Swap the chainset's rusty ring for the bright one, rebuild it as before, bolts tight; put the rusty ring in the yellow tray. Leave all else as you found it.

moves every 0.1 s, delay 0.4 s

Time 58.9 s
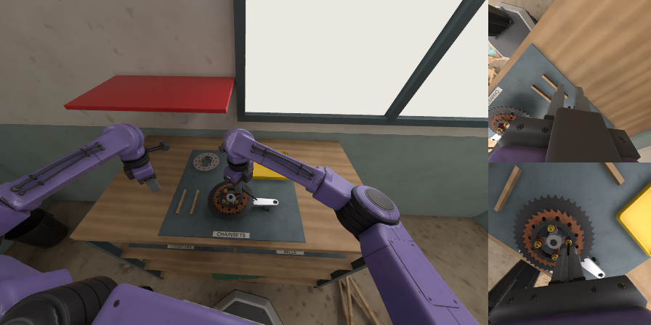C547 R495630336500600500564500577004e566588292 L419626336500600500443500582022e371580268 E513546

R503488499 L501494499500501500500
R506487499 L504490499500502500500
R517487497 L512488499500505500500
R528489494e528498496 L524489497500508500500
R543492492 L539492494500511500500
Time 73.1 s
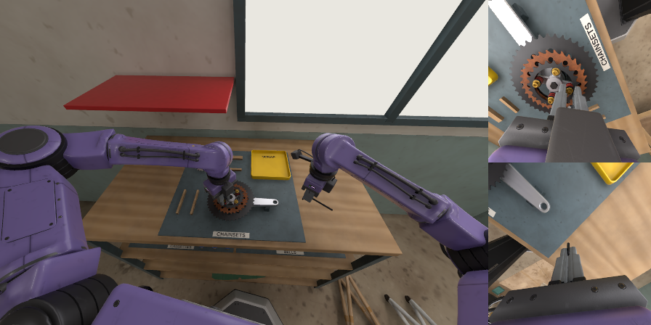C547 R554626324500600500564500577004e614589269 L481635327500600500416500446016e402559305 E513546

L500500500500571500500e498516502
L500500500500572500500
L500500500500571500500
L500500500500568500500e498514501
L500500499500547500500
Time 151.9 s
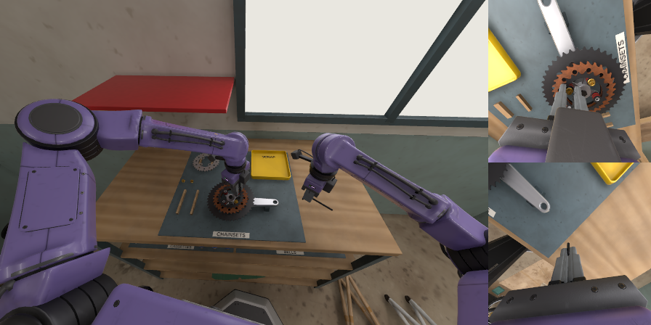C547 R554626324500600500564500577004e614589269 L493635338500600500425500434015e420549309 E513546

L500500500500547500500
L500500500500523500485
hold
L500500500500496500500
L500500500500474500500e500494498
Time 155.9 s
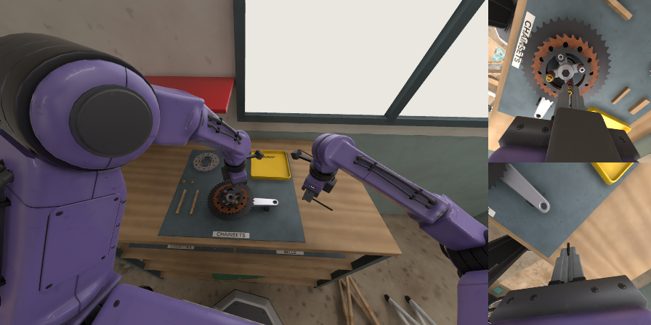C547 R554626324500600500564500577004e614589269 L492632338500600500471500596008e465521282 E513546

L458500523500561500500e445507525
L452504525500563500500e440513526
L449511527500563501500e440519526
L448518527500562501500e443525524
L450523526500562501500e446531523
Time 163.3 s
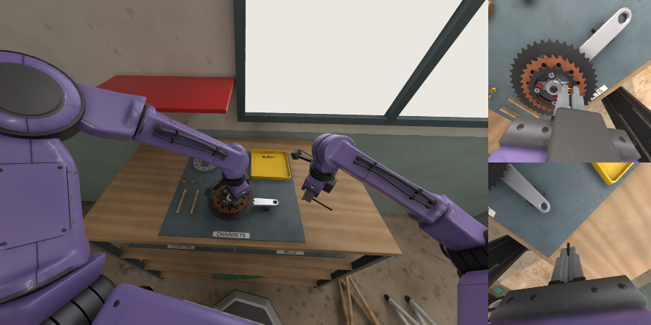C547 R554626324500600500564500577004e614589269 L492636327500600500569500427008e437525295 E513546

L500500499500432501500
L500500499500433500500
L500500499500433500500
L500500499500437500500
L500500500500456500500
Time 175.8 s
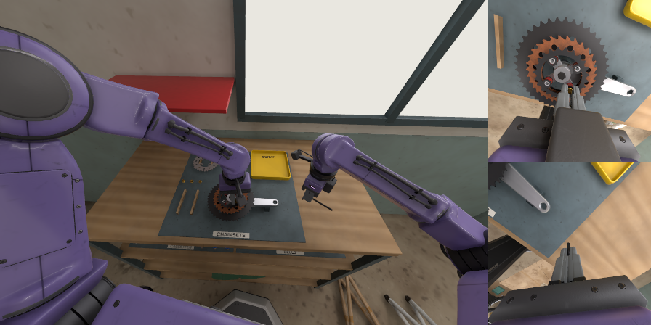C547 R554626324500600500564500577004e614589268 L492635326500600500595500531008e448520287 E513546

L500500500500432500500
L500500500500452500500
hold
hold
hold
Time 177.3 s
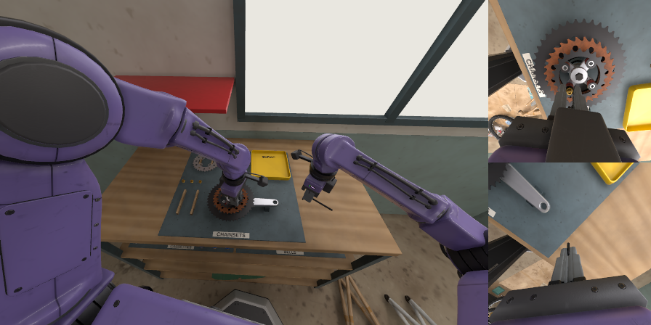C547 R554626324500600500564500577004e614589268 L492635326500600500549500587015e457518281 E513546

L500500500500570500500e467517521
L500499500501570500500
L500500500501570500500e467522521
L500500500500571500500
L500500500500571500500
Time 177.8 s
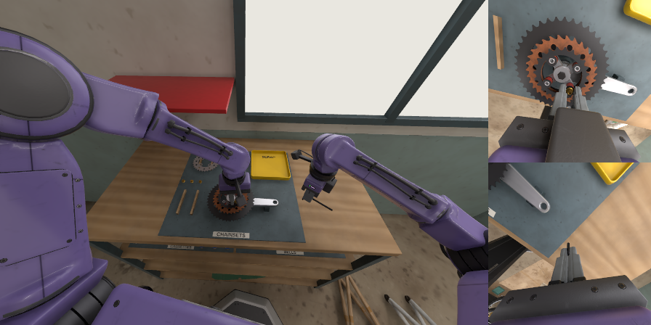C547 R554626324500600500564500577004e614589268 L492635326500600500599500485015e439524293 E513546

L500500500500570500500e475526516
L500500500500570500500
L500500500500570500500
L500500500500571500500e481526512
L500500500501571500500
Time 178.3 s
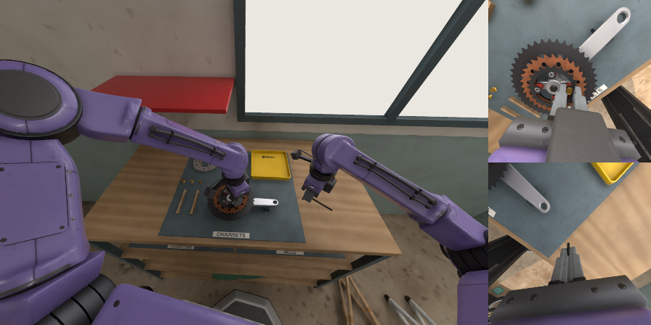C547 R554626324500600500564500577004e614589268 L492635326500600500532500405015e426534302 E513546

L500500500501571500500e484527510
L500500500500570500500
L500500500500570500500
L500500500500570500500e489524507
L500500500500571500500
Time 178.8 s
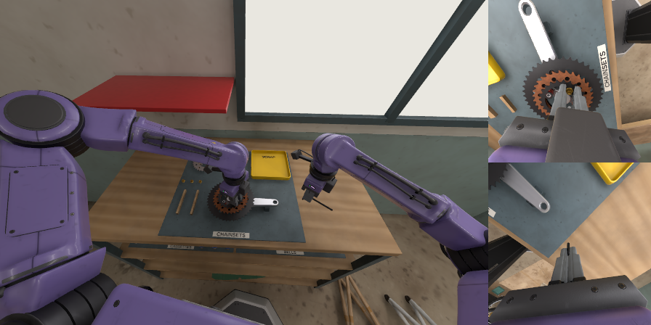C547 R554626324500600500564500577004e614589269 L492635326500600500438500421015e419543306 E513546

L500500500500571500500
L500500500500567500500e493521505
L500500500500546500500
L500500500500523500485
L500500500500506500500
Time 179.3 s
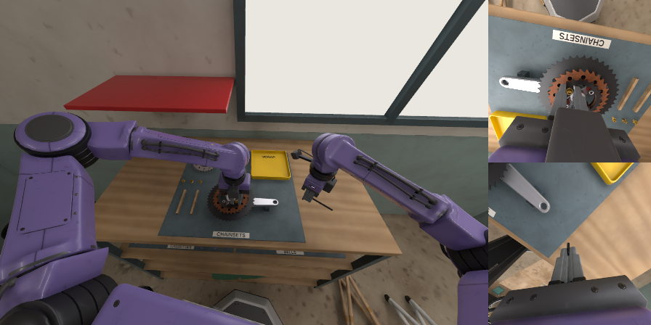C547 R554626324500600500564500577004e614589269 L492635326500600500404500529015e413556310 E513546

L499500500500495500500
L500500500500474500500
L500500500500452500500
L500500500500436500500e505480495
L500500499500430500500
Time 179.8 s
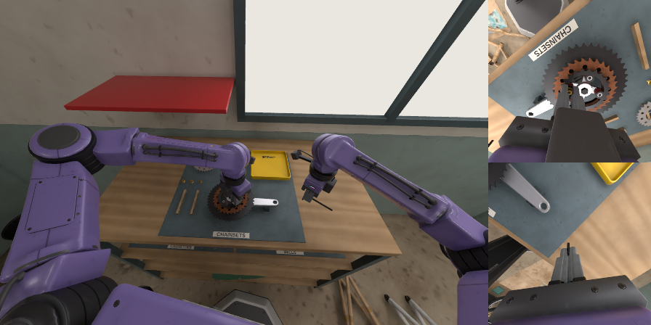C547 R554626324500600500564500577004e614589269 L492635327500600500431500573009e412560311 E513546

L500500499500428500500e508480494
L500500499500427500500
L500500499500427500500
L500500499500427500500e514476492
L500500499500428500500
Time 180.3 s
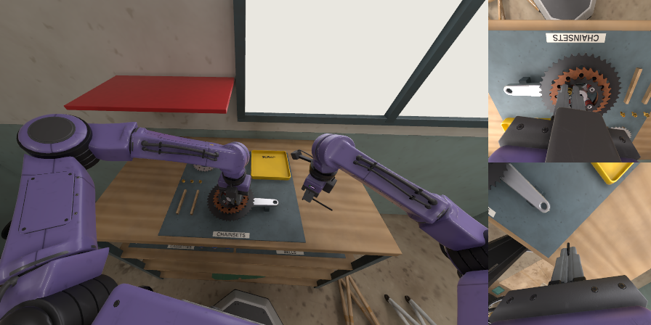C547 R554626324500600500564500577004e614589269 L492635327500600500400500500009e415551309 E513546

L500500499500428500500
L500500499500428500500e520474488
L500500500499427500500
L500500500499427500500
L500500500500427500500e526475483
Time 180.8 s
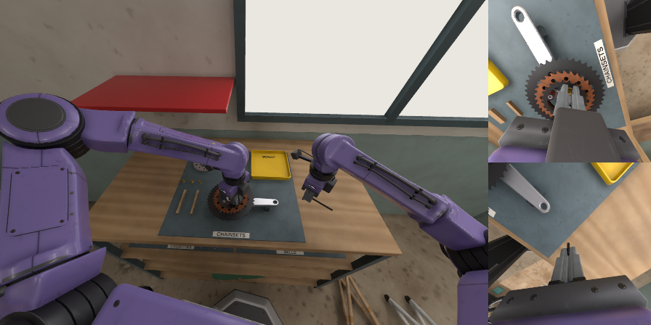C547 R554626324500600500564500577004e614589269 L492635326500600500456500410009e421540305 E513546

L500500500500428500500
L500500500500428500500
L500500500500428500500e533479480
L500500500500427500500
L500500500500427500500
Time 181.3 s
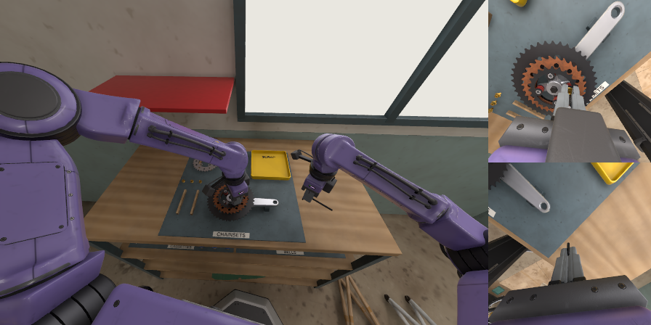C547 R554626324500600500564500577004e614589269 L492635327500600500563500422009e432529298 E513546

L500500500500428500500e534487478
L500500500500428500500
L500500500500428500500
L500500500500428501500
L500500500500428501500e533497480
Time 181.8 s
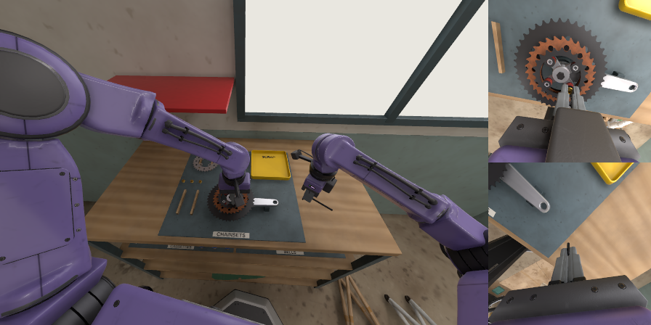C547 R554626324500600500564500577004e614589269 L492635326501600500597499523009e447520288 E513546

L499500500500428501500
L499500500500432500500
L500500500500453500500
L500500500500476500500
hold
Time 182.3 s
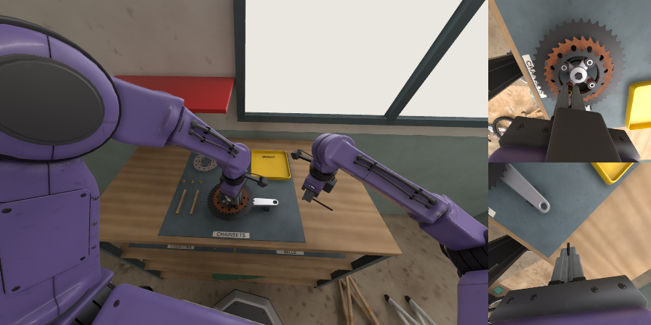C547 R554626324500600500564500577004e614589269 L492635326500600500521500598009e461518279 E513546

hold
hold
L499500499500525500510
L499500499500550500507
L499500500500567500500e470499519
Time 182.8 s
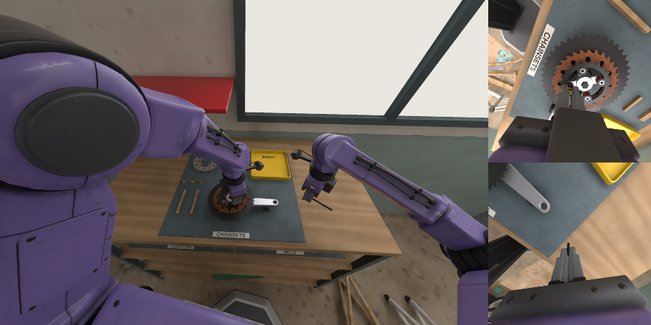C547 R554626324500600500564500577004e614589269 L492635327500600500468500595009e467518275 E513546

L500500500500571500500
L500500501500571500500
L500500500500571500500e466506522
L501500500500571500500
L500500500500571500500
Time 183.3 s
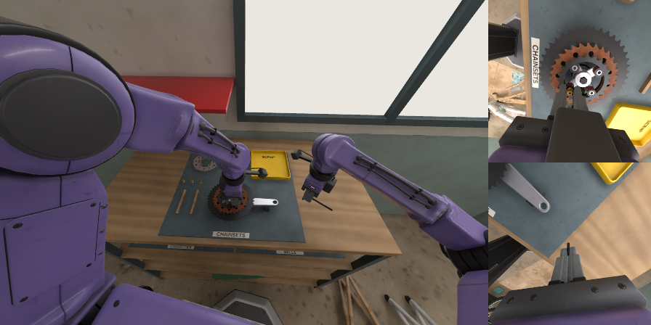C547 R554626324500600500564500577004e614589269 L492635326500600500526500597016e458518281 E513546

L500500500500572500500e466513522
L500500500500571500500
L500500500500571500500
L500500500500571500500e467521521
L500500500500571500500
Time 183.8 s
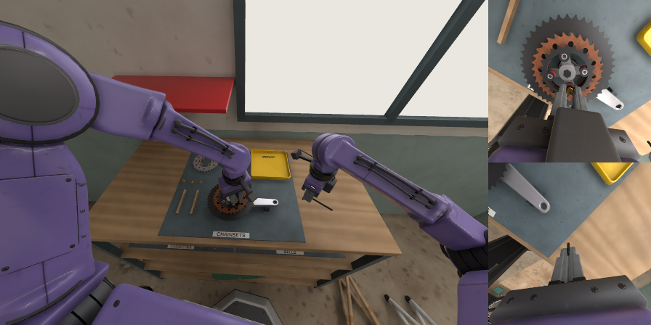C547 R554626324500600500564500577004e614589269 L492635326500600500598500520016e443522290 E513546

L499500500500571500500
L499500500500571500500e472527518
L500500500500571500500
L500500500500571500500
L500500501500572500500e480527513
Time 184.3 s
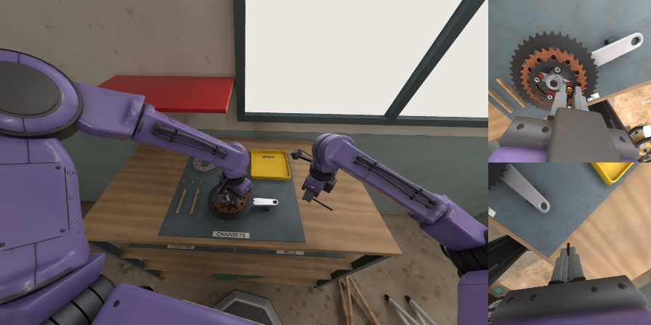C547 R554626324500600500564500577004e614589269 L492635326500600500561500421016e429531299 E513546

L500500500500572500500
L500500500500571500500
L500500500500571500500e486526509
L500500500500571500500
L500500500500572500500
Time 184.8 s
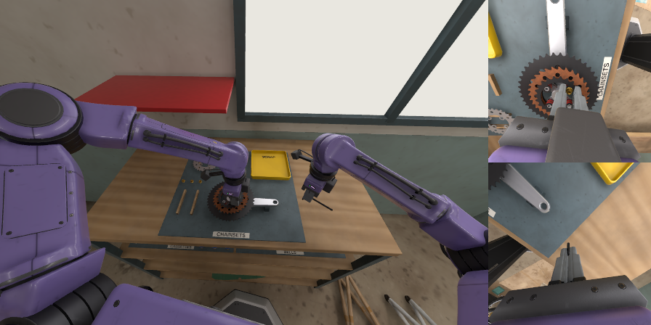C547 R554626324500600500564500577004e614589269 L492635326500600500467500406016e421540305 E513546

L500500500500572500500e490522506
L500500500500572500500
L500500500500567500500e491523505
L500500500500547500500
L500501500500523500484
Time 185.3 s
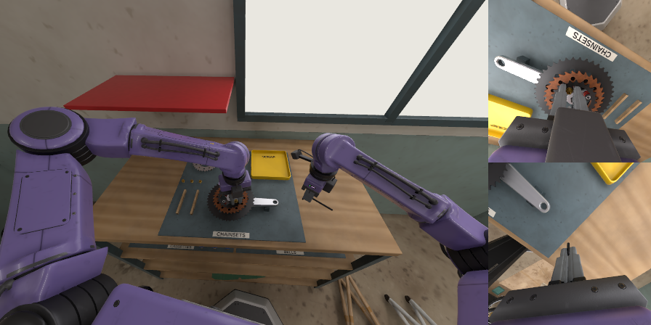C547 R554626324500600500564500577004e614589269 L492634326500600500400500499016e414553309 E513546

hold
L500500499500495500500
L500500500500474500500
L500500500500452500500
L500500500500436500500e506481496
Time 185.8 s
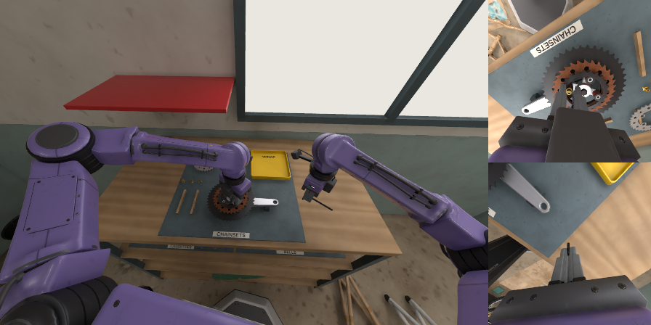C547 R554626324500600500564500577004e614589269 L492635326500600500426500567009e412559311 E513546

L500500500500429500500
L500500500500428500500
L500500500500427500500e510477493
L500500500500427500500
L500500500500427500500
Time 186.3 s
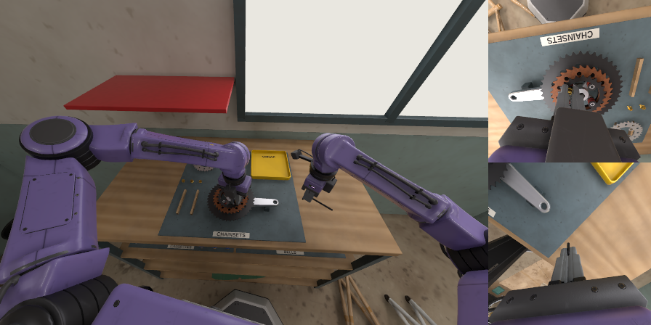C547 R554626324500600500564500577004e614589269 L492635327500600500401500515008e414553309 E513546

L500500500500428500500e515475490
L500500500500428500500
L500500500500428500500
L500500500500427500500e522474486
L500500500500427500500
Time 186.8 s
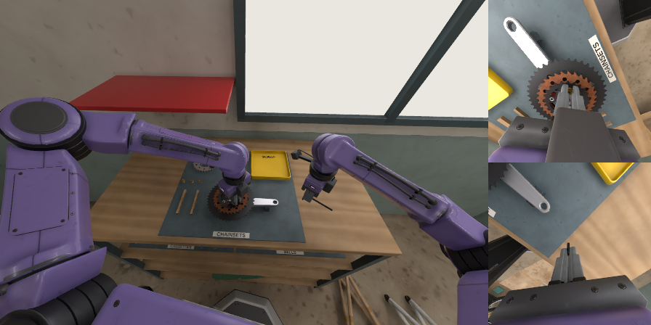C547 R554626324500600500564500577004e614589269 L492635327500600500444500417008e420542306 E513546

L500500500499427500500
L500500500499428500500e528476482
L500500500500428500500
L500500500500428500500e531480480
L500500500500428501500
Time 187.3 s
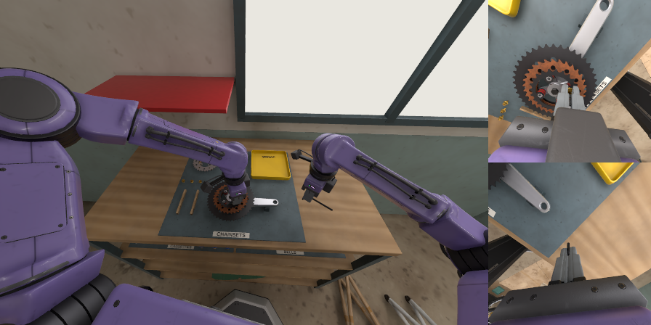C547 R554626324500600500564500577004e614589269 L492635327500600500550500414008e430530299 E513546

L500500500500427501500
L500500500500427500500e534487478
L500500500500428500500
L499500500500428500500
L500499500500428500500e532495479
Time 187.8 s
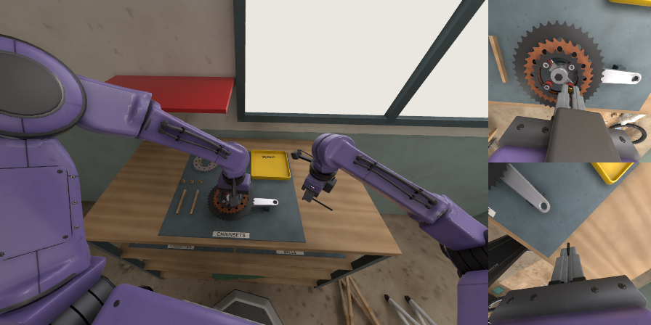C547 R554626324500600500564500577004e614589269 L492635326500600500600500508008e445521290 E513546

L500499500500428500500
L500497500500428500500
L500497500500432500500
L500497500500453500500
L500499499500476500500
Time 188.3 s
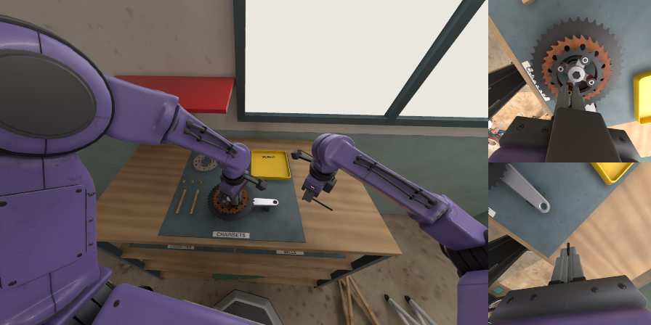C547 R554626324500600500564500577004e614589269 L492635326500600500535500594008e459518280 E513546

hold
hold
L500500500
L500499500
L500494500
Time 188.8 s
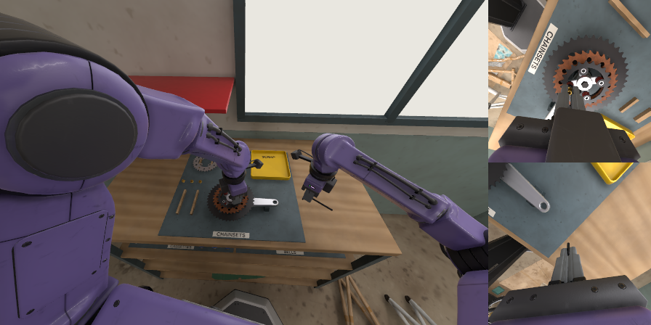C547 R554626324500600500564500577004e614589269 L492634326500600500461500592008e467518274 E513546

L499489501500504500500
L495487505500520500500e482495503
L489488511500539500500e471496513
L480492521500554500500e461499524
L473496528500562500500e455503530
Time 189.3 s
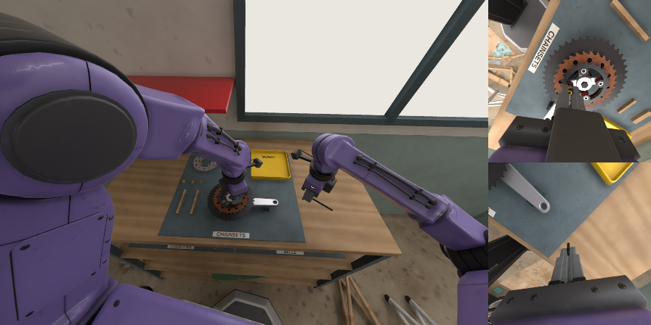C547 R554626324500600500564500577004e614589268 L492632326500600500462500593008e466517273 E513546

L466499535500565500500e450509534
L462501539500567500500e446515534
L460505541501567500500e445521534
L459510541501567500500e447527533
L461517540501567500500e451533532
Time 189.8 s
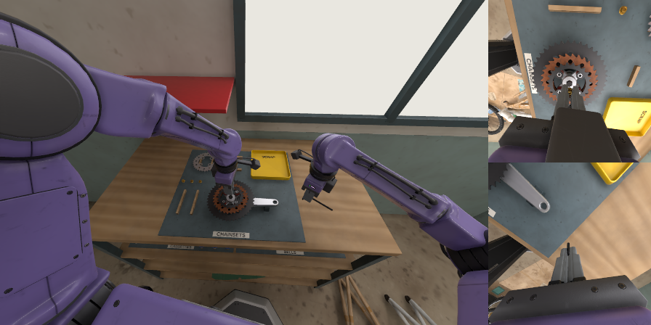C547 R554626324500600500564500577004e614589269 L485628334500600500529500596008e454517280 E513546

L465523536501566501500e456538530
L472531530501563501500
L479535522501556500500
L487532513501541500500
L494525506501525500500
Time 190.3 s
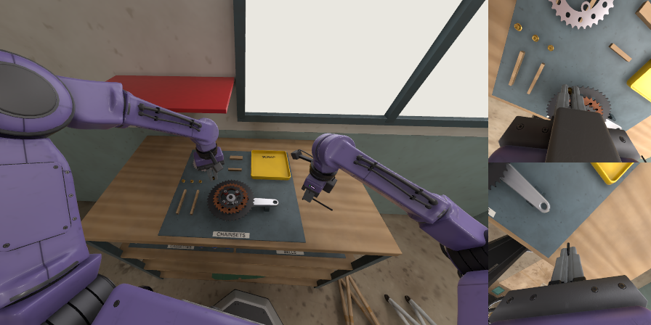C547 R554626324500600500564500577004e614589268 L466634354501600499599499513008e426530298 E513546

L499519502501512500500
L501516500
L501511500500501500500
L500507500
hold
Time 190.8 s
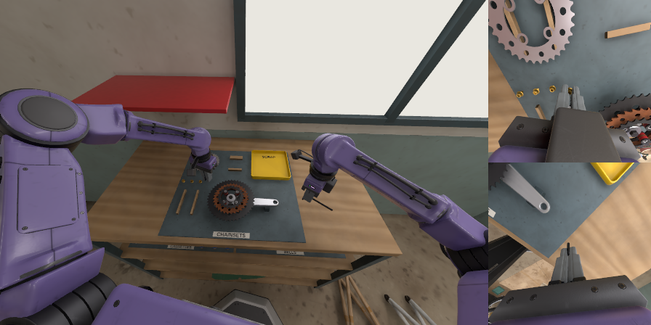C547 R554626324500600500564500577004e614589268 L460647360500600500590500456008e419542305 E513546

L500501499500500500513
hold
hold
hold
hold
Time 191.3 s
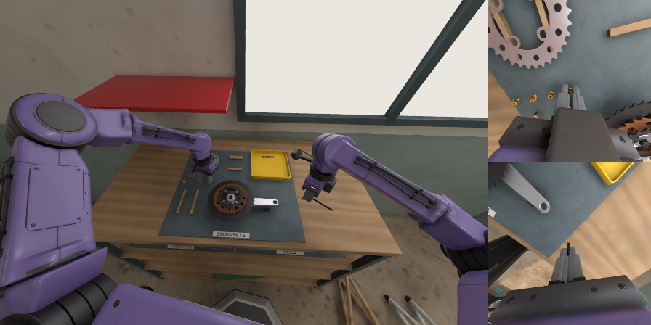C547 R554626324500600500564500577004e614589269 L460650360500600500590500456017e420544306 E513546

hold
L500495500
L501489500500501500500
L502483497500505500500e493494494
L505478493500511500500e491493492
L510472485500518500500
L516468476500525500497
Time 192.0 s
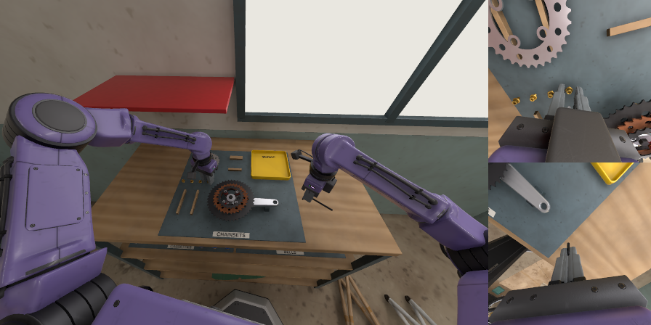C547 R554626324500600500564500577004e614589268 L460648360500600500589500455021e419543306 E513546

L523471466500530500500
L529478458500532500500
L532487453499533500500e498491491
L533492452499533500500e501494495
L533495452499533500500e503496498
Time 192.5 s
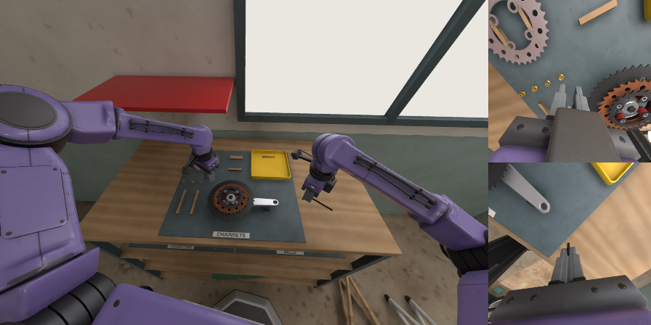C547 R554626324500600500564500577004e614589268 L465636352500600501573500431018e415537300 E513546

L532497454500533500500e506496500
L527499460500531500500e507499502
L521502468500528500500e506502504
L514506479499523500500
L509509487499517500500
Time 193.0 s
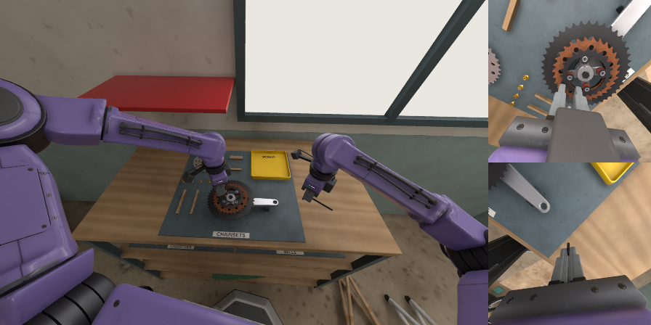C547 R554626324500600500564500577004e614589268 L480632331500600500530500404018e416534298 E513546

L504508494499510500500
hold
hold
hold
hold
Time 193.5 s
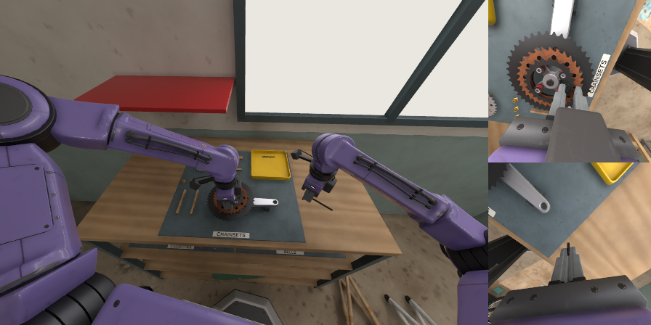C547 R554626324500600500564500577004e614589268 L486635322500600500497500400018e418535300 E513546

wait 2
L501501500
L501501500501501500500
L501502500
L500502500
L500504500
L500505500
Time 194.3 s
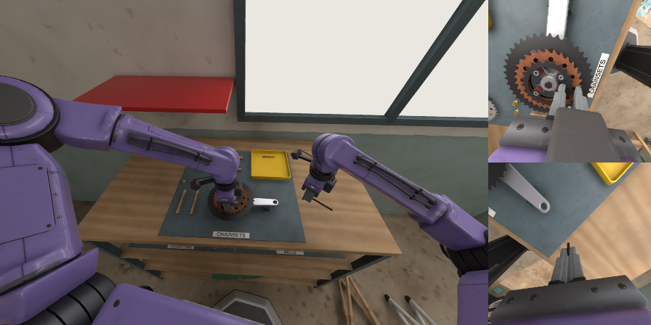C547 R554626324500600500564500577004e614589269 L486635322500600500496500400018e419535300 E513546

L500505500
hold
hold
hold
L500500500500500499482
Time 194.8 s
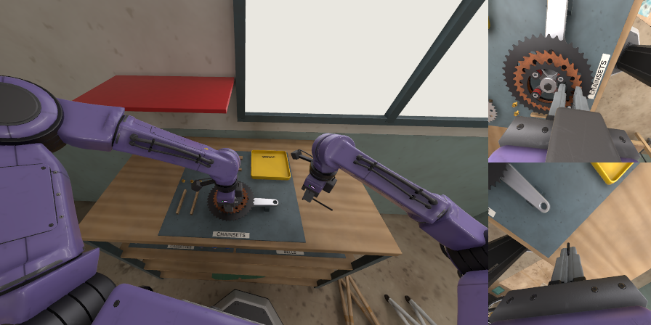C547 R554626324500600500564500577004e614589269 L486637322500600500495500400018e419536301 E513546

hold
hold
L500500500500500500500
hold
hold
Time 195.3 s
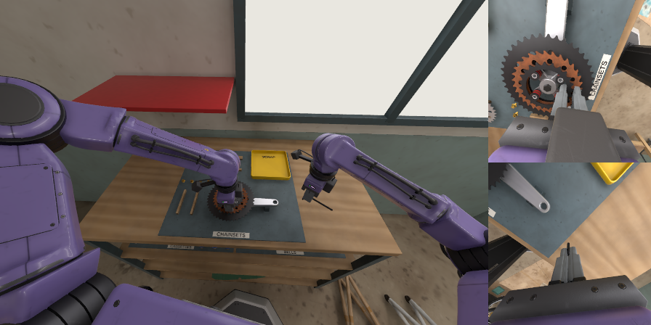C547 R554626324500600500564500577004e614589269 L486637322500600500495500400013e419536301 E513546

L499495501
L496491501
L489489501
L479490501
L465494502e466505486
L454497503e456510481
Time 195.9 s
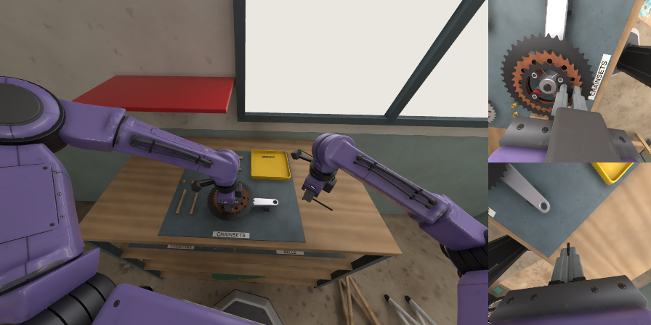C547 R554626324500600500564500577004e614589269 L486636322500600500495500400013e418536300 E513546

L445501504e451516477
L442503504e450519473
L442509504e452524472
L444515503e456529473
L451524503e465531478
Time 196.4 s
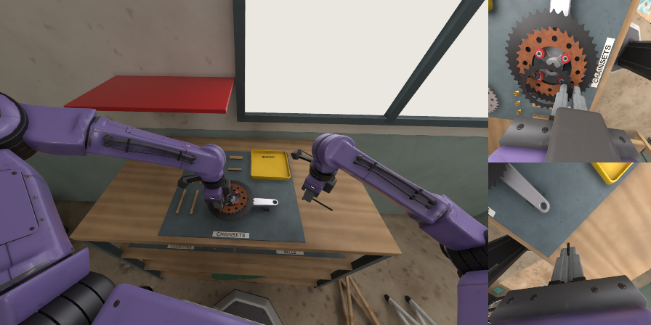C547 R554626324500600500564500577004e614589268 L473633323501600500495501400013e402538293 E513546

L459529502e474529484
L471528502e483523491
L481523502e491516497
L490519501e496510501
L495515500e499507503
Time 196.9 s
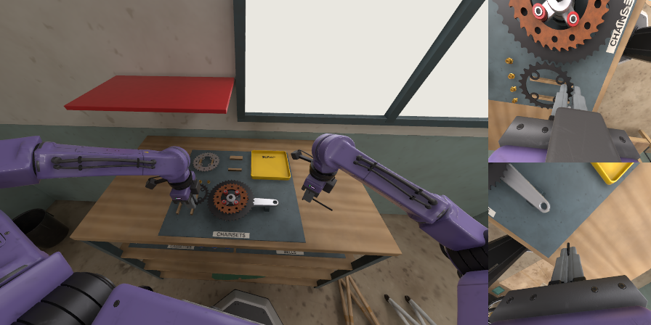C547 R554626324500600500564500577004e614589269 L449640325501600500495500400013e384551282 E513546

L499510500
L500506500
hold
hold
hold
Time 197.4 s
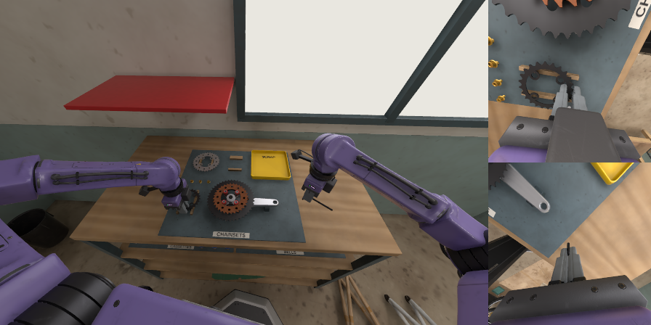C547 R554626324500600500564500577004e614589269 L442649325500600500495500400013e381556282 E513546

L500500500500500500510
L500500500500500500506
L500499500
L500494500
L501488500
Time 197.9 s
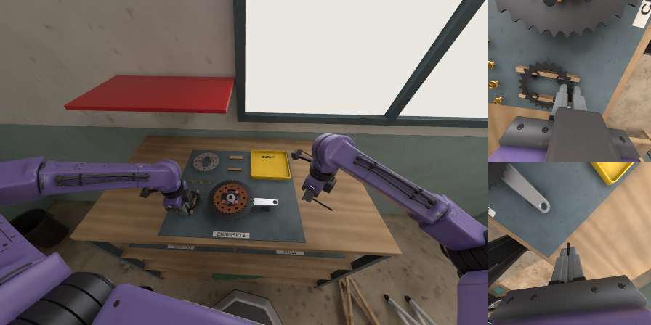C547 R554626324500600500564500577004e614589269 L442650325500600500495500400015e381556282 E513546

L507482500
L515478500
L529473501
L543470502500500500505e531470520
L554472503e542468527
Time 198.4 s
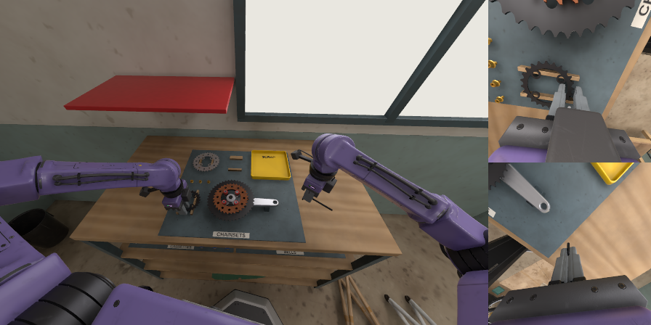C547 R554626324500600500564500577004e614589268 L442648325501600500495500400019e381555281 E513546

L561477503e548471529
L561485502e551477529
L557492501e549484526
L546500501e540491521
L534505501e530497517
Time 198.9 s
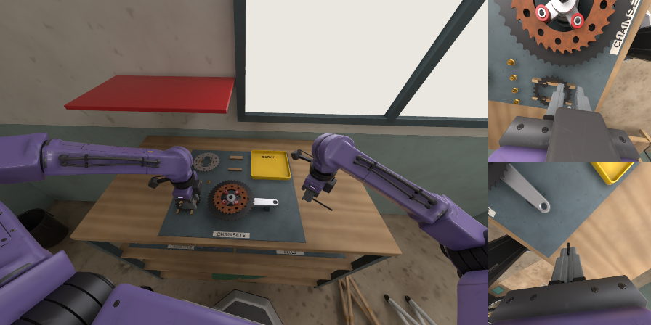C547 R554626324500600500564500577004e614589269 L458636326500600501495501400024e396542290 E513546

L519510501
L509513501
L502511500
L500507500
hold
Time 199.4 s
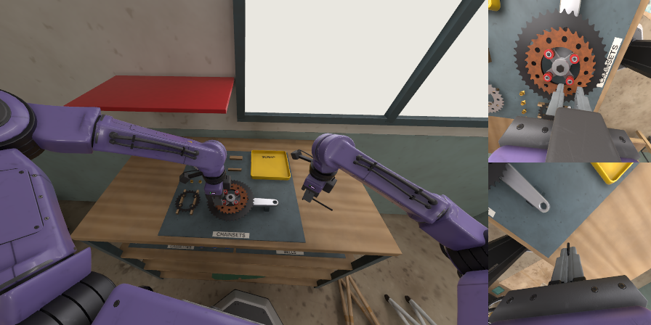C547 R554626324500600500564500577004e614589269 L479634327500600500495500400024e413537299 E513546

L500501500500500500476
hold
hold
hold
hold
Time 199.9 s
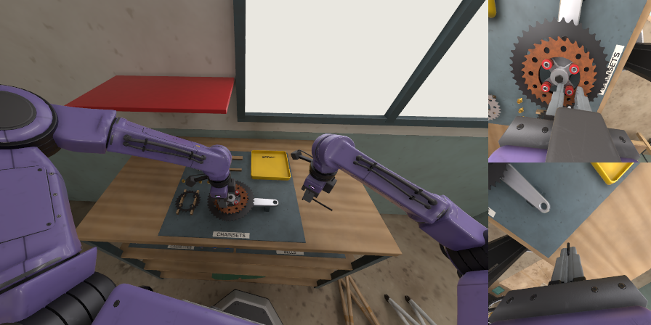C547 R554626324500600500564500577004e614589269 L481638327500600500495501400024e414538301 E513546

hold
L500494500
L499489501
L496487508
L493489518
L488493532
L483498544e494514507
